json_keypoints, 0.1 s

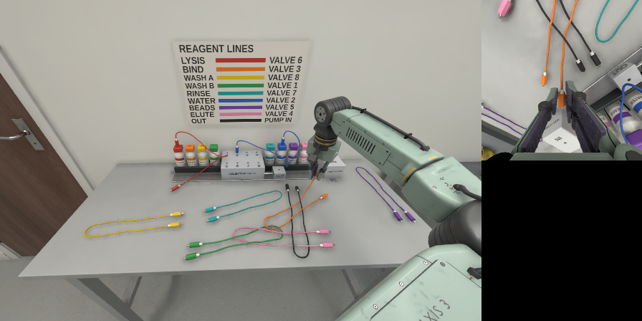R 767 -214 947, 11 -10 -99, 61 79 -1, 13. Base. Head 6 36. Camera 243 9 1364, 81 8 -58, 10 -100 0
{"arm": {"points": [753.4, -202.7, 1065.7, 756.9, -227.4, 947.2, 777.0, -201.4, 946.9]}, "base": [0.0, 0.0, 0.000], "head": [0.100, 0.621]}

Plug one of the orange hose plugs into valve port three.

{"arm": {"points": [749.1, -199.2, 1099.0, 763.9, -219.9, 981.3, 770.2, -201.0, 980.5]}, "head": [0.099, 0.623]}
